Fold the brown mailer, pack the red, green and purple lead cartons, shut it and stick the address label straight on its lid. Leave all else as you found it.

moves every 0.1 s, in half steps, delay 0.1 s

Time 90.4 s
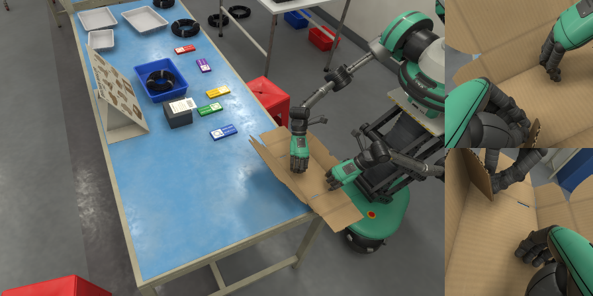C549 R583754450499600500506500400056t512511624i521583625m504582625r488584621l473586609e632709537 L609747424493596528590493543000t514459624i521449625m504451625r487449622l472415609e715727418

L486490387486522490500t501497499
L481492389489524485500
L458496396494520483500
L432498408499512484500
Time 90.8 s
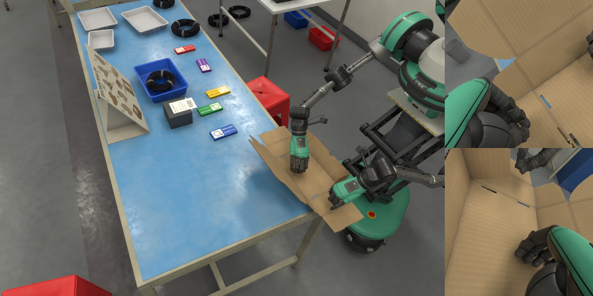C549 R583754450499600500506500400056t512511624i521583625m504582625r488584621l473586609e632709537 L606745401502598519595492530000t514459624i521449625m504451625r487449622l472415609e710720406

L411502426502506487500
L406506442505500490500
L416510466515490499500
L432512486520480508500
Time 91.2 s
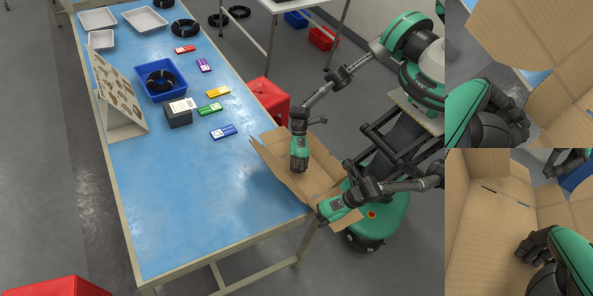C549 R583754450499600500506500400056t512511624i521583625m504582625r488584621l473586609e632709537 L591745385513597522595482524000t514459624i521449625m504451625r487449622l472415609e688706402

L452516501522474516500
L468514510525472517500
L485516518526474517500
L499512523528478516500i500503499
